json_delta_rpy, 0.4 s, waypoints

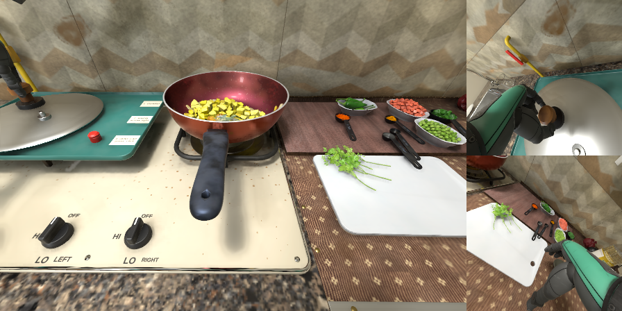R 390 -451 105, 0 0 -100, 100 0 0, 96, tips 15 -12 123, 21 106 124, 4 106 125, -13 107 122, -28 104 102. L 654 488 136, 0 1 -100, -77 -64 0, 23, tips 17 -21 124, 14 -75 125, 7 -44 71, -10 -40 65, -21 -40 58. Base. Head 0 24. Camera 217 0 305, 76 0 -65, 0 -100 0

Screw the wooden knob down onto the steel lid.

{"right": {"position": {"x": 0.0, "y": -0.1, "z": 0.0}}, "left": {"position": {"x": 0.0, "y": 0.0, "z": 0.1}, "grip": 0.06, "thumb": {"thumb_x": -5.7, "thumb_y": -11.1, "thumb_z": -1.6}, "index": {"index_x": 3.9, "index_y": 10.4, "index_z": -1.9}, "middle": {"middle_x": -0.1, "middle_y": -0.1, "middle_z": -0.6}, "little": {"little_x": 0.4, "little_y": 0.0, "little_z": -0.4}}, "base": {"forward": 0.0, "left": -0.1, "turn_left": 0.0}}
